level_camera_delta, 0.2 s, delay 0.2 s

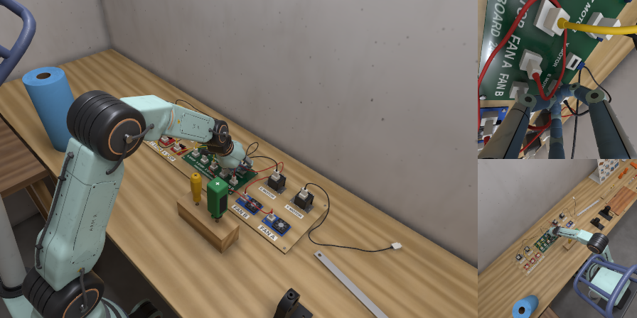R 39 771 777, 37 86 35, 60 -50 62, 4, tips 0 0 142, 14 5 145, -14 5 145. Base. Camera 1679, 3 69 73, 100 -4 0

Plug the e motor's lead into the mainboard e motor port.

R499504500503500498496t500508495i479491488m521491488 B500500500
